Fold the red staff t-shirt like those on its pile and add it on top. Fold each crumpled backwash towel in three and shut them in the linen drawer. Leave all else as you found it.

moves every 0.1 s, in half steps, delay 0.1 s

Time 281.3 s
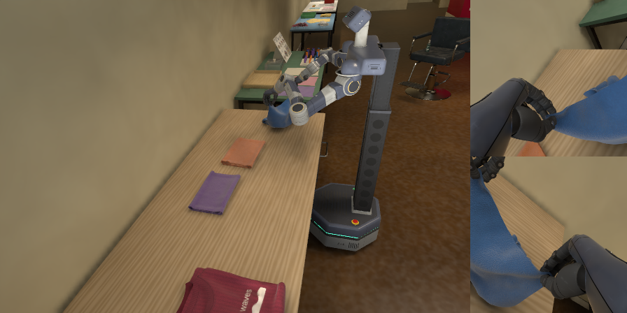C533 R577696741485599505406485530000t514541623i521553626m504552625r488547622l472549609e652650798 L541692698489599511569515429000t515457622i521441625m504443625r488447622l472445609e569668598

R462436514501502506500 L484444488502482504500e488472506
R464436515501504506500 L482444487502482504500e488470506
R464436515501504506500 L481444486502482504500
R464436515502502504500e485470496 L484446485503482502500
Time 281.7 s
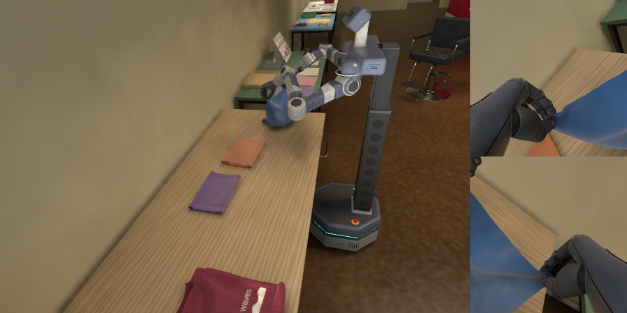C533 R568682745482598506407481532000t514541623i521553626m504552625r488547622l472549609e649643798 L536680696485598511578519440000t515457622i521441625m504443625r488447622l472445609e566661599

R464436515504502505500e485462494 L482446487505482504500
R464436515502502507500 L482446487504482505500
R473452510 L488458489502486504500
R489478504 L496480495
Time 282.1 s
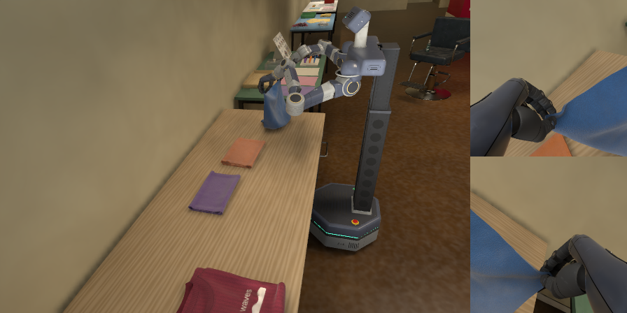C533 R560669748479597508408477533000t514541623i521553626m504552625r488547622l472549609e645636796 L532668693481597512584522451000t515457622i521441625m504443625r488447622l472445609e564655601

R499496502500502500500
hold
hold
hold
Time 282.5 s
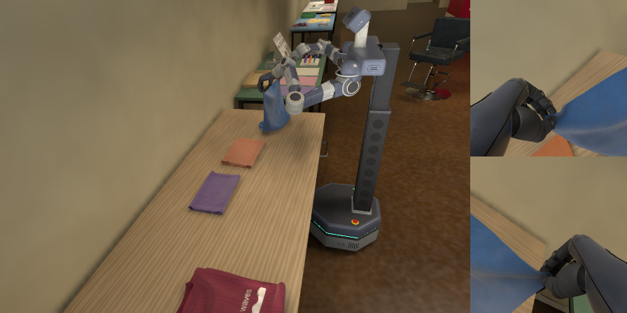C533 R559668749479597508409478534000t514541623i521553626m504552625r488547622l472549609e644635796 L531667693480597512585523453000t515457622i521441625m504443625r488447622l472445609e564654601

R504498498
hold
hold
hold
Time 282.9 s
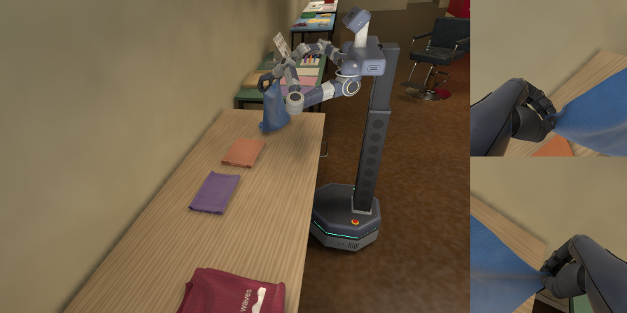C533 R559668749479597508409478534000t514541623i521553626m504552625r488547622l472549609e645635796 L531667693480597512585523453000t515457622i521441625m504443625r488447622l472445609e564654601

hold
hold
hold
hold
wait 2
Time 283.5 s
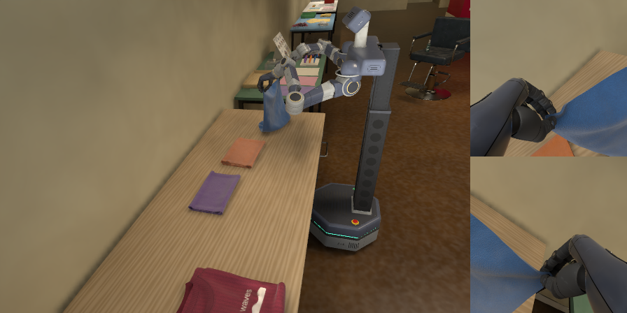C533 R559668749479597508409478534000t514541623i521553626m504552625r488547622l472549609e645635796 L531667693480597512585523453000t515457622i521441625m504443625r488447622l472445609e564654601

hold
hold
Le501508506
Le502536521
Le505562534
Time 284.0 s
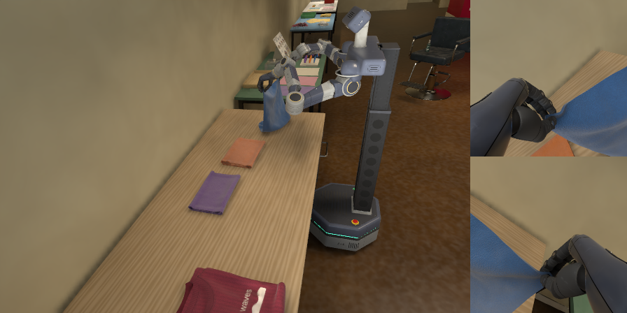C533 R559668749479597508409478534000t514541623i521553626m504552625r488547622l472549609e645634796 L531667693480597512585523453000t515457622i521441625m504443625r488447622l472445609e564655602

R501500498 Le508568543
Le511564546
Le514560548
Le516554549
